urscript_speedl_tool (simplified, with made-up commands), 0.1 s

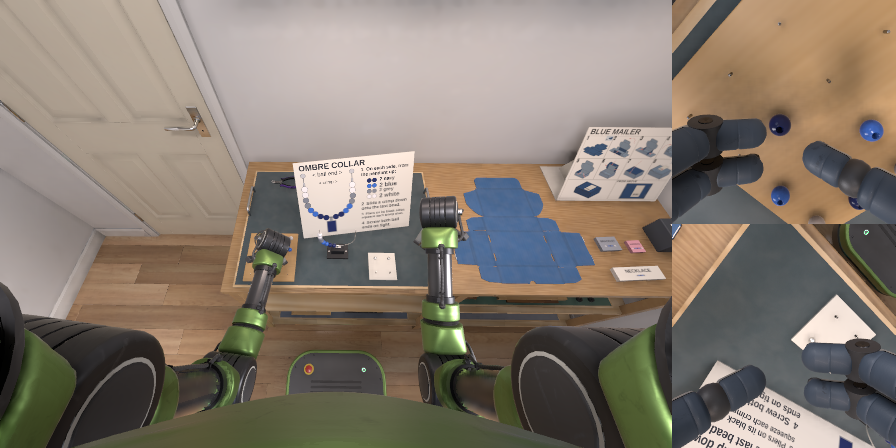R 278 741 377, 0 100 -1, -68 0 -74, 20, tips 0 -19 129, 12 18 131, -12 18 131. L -221 917 387, 0 100 0, -66 0 75, 20, tips 0 19 129, 12 -18 131, -12 -19 131. Base. Camera 1769, 0 87 50, 100 0 0

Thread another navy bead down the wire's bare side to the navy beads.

right: speedl(in_tool([0.000, 0.000, 0.000, 0.00, 0.00, 0.00]), a=5)
right: rq_move(214)
right: set_thumb([0.000, 0.000, 0.000])
right: set_index([0.000, 0.000, 0.000])
right: set_middle([0.000, 0.000, 0.000])
left: speedl(in_tool([0.000, -0.001, 0.038, 0.00, 0.00, 0.00]), a=5)
left: rq_move(213)
left: set_thumb([0.000, 0.000, 0.000])
left: set_index([0.000, 0.000, 0.000])
left: set_middle([0.000, 0.000, 0.000])
set_base([0.000, 0.000, 0.00])
